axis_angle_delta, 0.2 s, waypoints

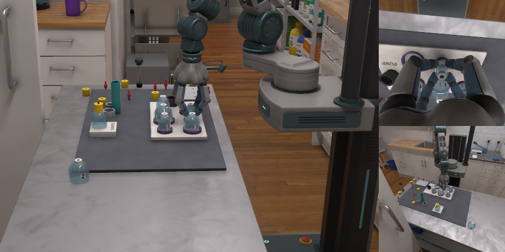R 393 13 67, 0 0 -100, 65 76 0, 27, tips 0 -23 157, 24 0 157, 0 23 157, -23 0 157. Camera 539 1809 743, -7 -92 -38, -100 7 2

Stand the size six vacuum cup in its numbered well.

position: 0.0 0.0 0.0; rotation: 0.17 -0.19 -0.97 0.5; gripper: 3.3; thumb: 0.0 -0.4 0.0; index: 0.4 0.0 0.0; middle: 0.0 0.4 0.0; ring: -0.4 0.0 0.0
